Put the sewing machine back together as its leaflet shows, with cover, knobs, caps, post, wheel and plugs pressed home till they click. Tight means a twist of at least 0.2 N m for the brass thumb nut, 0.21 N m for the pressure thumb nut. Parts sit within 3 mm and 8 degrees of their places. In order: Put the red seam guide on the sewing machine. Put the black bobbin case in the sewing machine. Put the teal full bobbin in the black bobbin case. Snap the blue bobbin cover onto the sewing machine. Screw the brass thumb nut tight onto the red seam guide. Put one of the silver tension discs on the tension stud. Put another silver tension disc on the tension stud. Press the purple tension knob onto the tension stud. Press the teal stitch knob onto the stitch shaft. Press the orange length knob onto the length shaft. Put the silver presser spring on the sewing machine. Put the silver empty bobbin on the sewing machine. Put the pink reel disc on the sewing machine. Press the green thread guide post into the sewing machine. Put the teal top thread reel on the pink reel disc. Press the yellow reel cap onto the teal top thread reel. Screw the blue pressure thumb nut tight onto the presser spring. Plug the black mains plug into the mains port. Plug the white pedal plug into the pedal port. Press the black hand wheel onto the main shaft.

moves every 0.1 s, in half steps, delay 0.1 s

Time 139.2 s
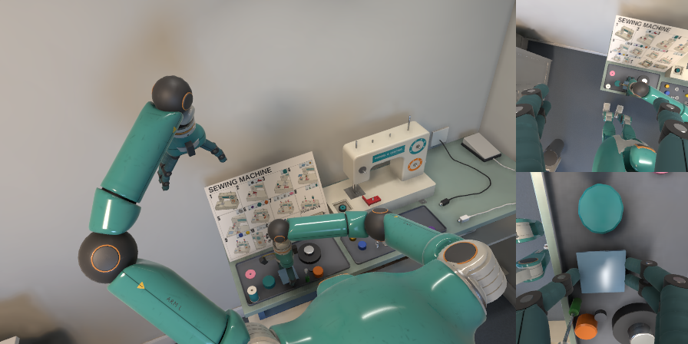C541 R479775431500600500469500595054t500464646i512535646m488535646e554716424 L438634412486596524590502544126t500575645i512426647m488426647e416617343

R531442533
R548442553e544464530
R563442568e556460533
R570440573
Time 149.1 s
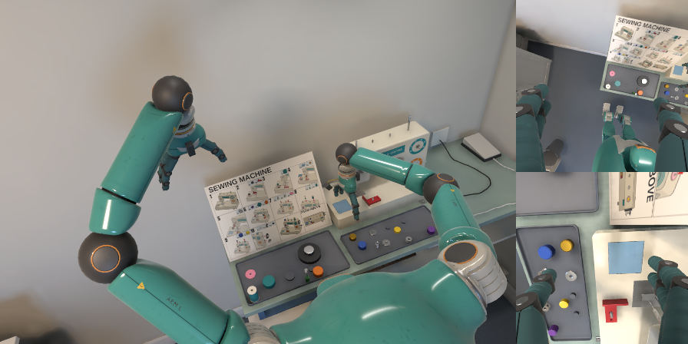C541 R539754483499600500470500595123t500429647i512568647m488570647e596700434 L438634412486596524590502544126t500575645i512426647m488426647e415617343

hold
hold
R486500488500488500500t500504500i500495500m500496500
R470500474502474499500t500512500i500487500m500488500
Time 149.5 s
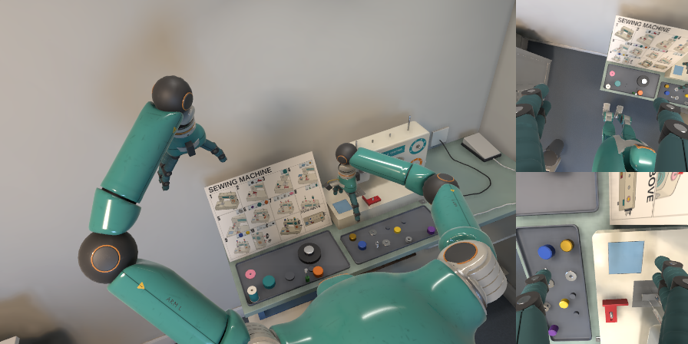C541 R538754482499600499467500594126t500427646i512572647m488572647e595700434 L438634412486596524590502544126t500575645i512426647m488426647e415617343

R449500456505454497500i500488500m500488500
R434500442505440497500t500509499i500489500m500489500
R425500436505432497500t500507499i500488500m500489500e470498505
R427500436503434497500t500506500i500488500m500489500
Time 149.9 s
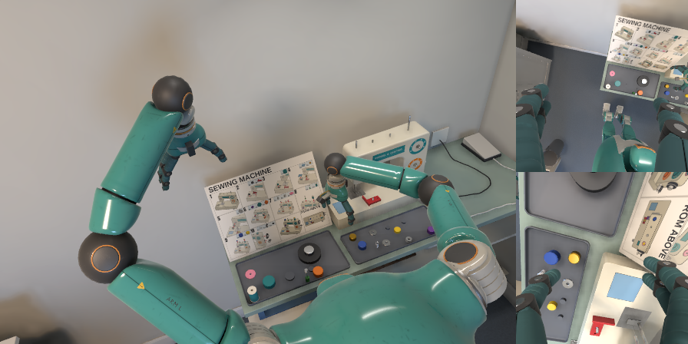C541 R525754470501600504432498573099t500440646i512556647m488557647e591700434 L438634412486596524590502544126t500575645i512426647m488426647e415617343

R442498450502448499500t500506500i500488500m500489500
R463502466500464498500t500507500i500488495m500489497
R481500485500482500500t500508500i500488490m500488492
Rt500509500i500487485m500487487
